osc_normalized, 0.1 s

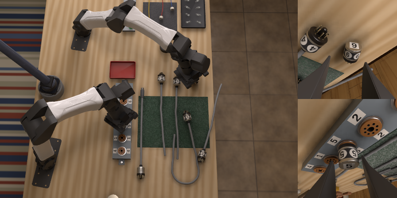R 320 -103 858, 40 -24 -89, 51 86 0, 44. L 551 155 860, 33 -6 -94, 70 68 20, 53. Camera 523 -541 2390, -7 34 -94, 98 19 0

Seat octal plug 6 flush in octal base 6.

[-0.014, 0.014, 0.050, 0.000, 0.000, 0.000, -0.18, 0.025, 0.012, -0.029, -0.118, -0.024, -0.002, -0.42]
